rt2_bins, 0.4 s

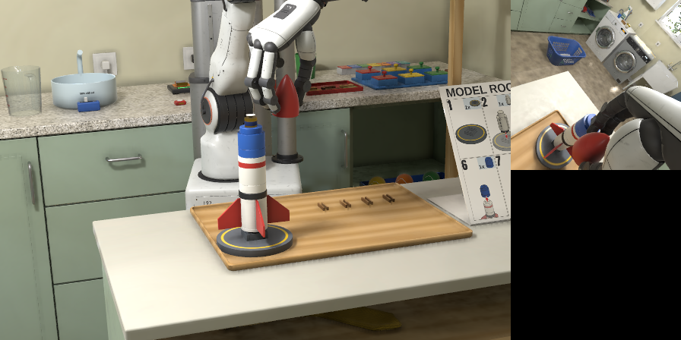R 612 139 283, -8 -3 -100, 57 -82 -3, 40, tips 21 34 176, 33 96 178, 9 94 178, -15 61 79, -31 59 72. Base. Camera 2207 110 602, -96 -2 -28, -1 100 -3

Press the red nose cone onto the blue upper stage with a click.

0 158 84 151 125 134 128 208 128 128 128 128 128 128 128 128 128 128 128 128 128 128 128 128 128 128
